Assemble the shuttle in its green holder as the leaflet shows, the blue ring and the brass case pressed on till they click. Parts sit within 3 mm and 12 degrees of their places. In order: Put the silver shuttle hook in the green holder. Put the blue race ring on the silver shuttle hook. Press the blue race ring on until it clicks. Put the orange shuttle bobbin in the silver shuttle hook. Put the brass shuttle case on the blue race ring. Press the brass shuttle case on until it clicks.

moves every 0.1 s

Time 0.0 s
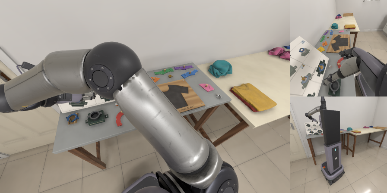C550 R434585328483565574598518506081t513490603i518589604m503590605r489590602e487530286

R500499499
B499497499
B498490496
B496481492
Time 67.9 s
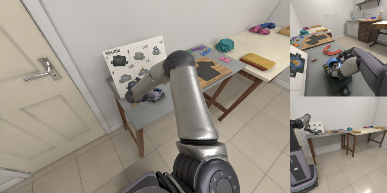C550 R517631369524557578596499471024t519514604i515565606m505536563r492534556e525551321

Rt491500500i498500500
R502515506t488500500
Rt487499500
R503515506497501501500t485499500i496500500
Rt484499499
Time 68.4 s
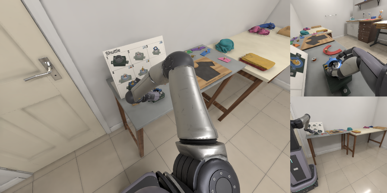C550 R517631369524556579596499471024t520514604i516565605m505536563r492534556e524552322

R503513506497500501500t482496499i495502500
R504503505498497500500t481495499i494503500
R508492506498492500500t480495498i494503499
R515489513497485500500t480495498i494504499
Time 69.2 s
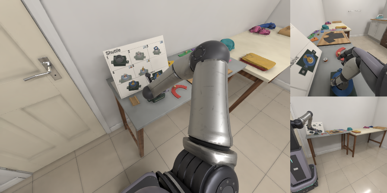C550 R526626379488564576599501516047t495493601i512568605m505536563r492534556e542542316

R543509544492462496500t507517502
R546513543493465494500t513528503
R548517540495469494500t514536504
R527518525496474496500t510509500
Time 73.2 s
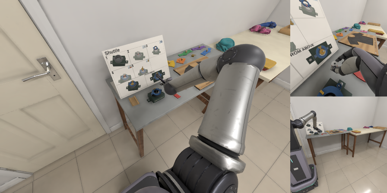C550 R527628384455573552574498567007t513526605i513553605m505537557r492535551e558542309

R474486453499498500500
R476492458499498500500
R481497467
R486501477500499500500
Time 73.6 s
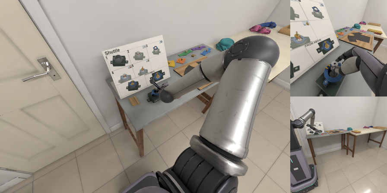C550 R519626370454573551573499568007t513526605i513553605m506537557r492535551e557535305

R493501488500499500500
hold
hold
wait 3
R498500500
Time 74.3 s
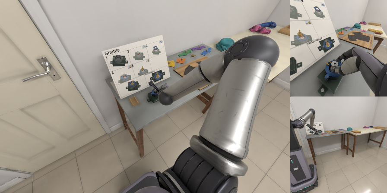C550 R518626368454573550573499569007t513526605i513553605m506537557r492535551e557535305

hold
hold
hold
R500502499
R500504499499500501500
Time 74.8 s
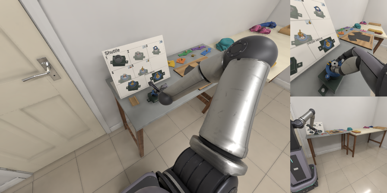C550 R518627368454573550573499569007t513526605i513553605m505537557r492535551e556536305

R500506499
R500506499t502506498m500500499
hold
hold
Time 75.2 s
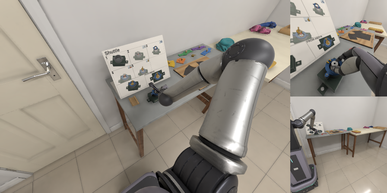C550 R518629368453573550573500569007t514526605i513554605m506537557r492535551e557537306

hold
Rt500504499i500496499
Rt500501500i500499500
Rt500499500i500501500
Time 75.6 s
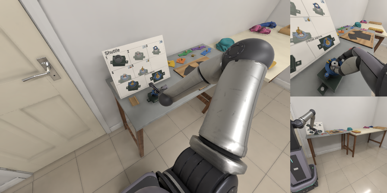C550 R518629368453573550573500569007t514526605i513554605m506537556r492535551e557537306

Rt500498500i500502500
Rt500497500i500503500
Rt500497500i500503500
Ri500502500m500500502r500500501
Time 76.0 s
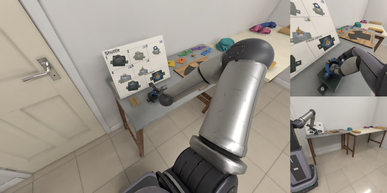C550 R518629368453573550573500569011t514523605i513557605m506537556r492535551e557537306

hold
Rt500499500
R499495500
R499492499
R499492499m500500501r500499502
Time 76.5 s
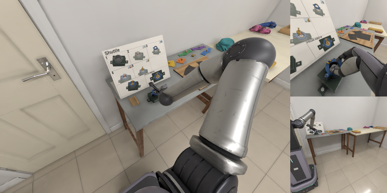C550 R518628368453573550573500569013t514521605i513558605m506537558r492535552e557536306

Rt499500500m500500502r500499503
hold
Rm500500502r500500502
Rm500500502
R500498500t500496500i500503500
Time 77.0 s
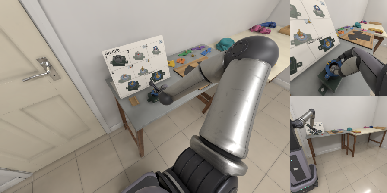C550 R518627368453573550573500569014t513521605i513558605m506536561r492534555e557536305

R500493503t500493500i500507500m500500502
R502486509501501501500e504495494
R504479520502502502500
R507475530503502503500
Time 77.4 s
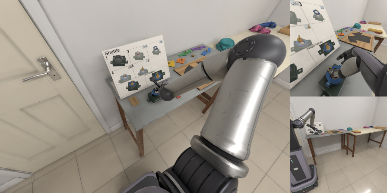C550 R519622373453572551574500568023t513515605i513565606m506536563r492534555e557534304

R511471544504503503500
R513468553506503503500
R514467559506504504500
R515468560507504504500
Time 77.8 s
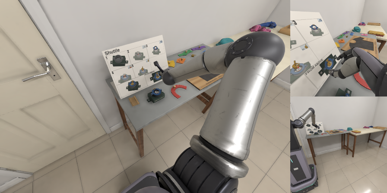C550 R524611392452566557576500565024t513515605i513565606m506536563r492534555e556533304

R514472557506504504500
R512477551506504504500
R510484542505503503500
R507490531504502502500
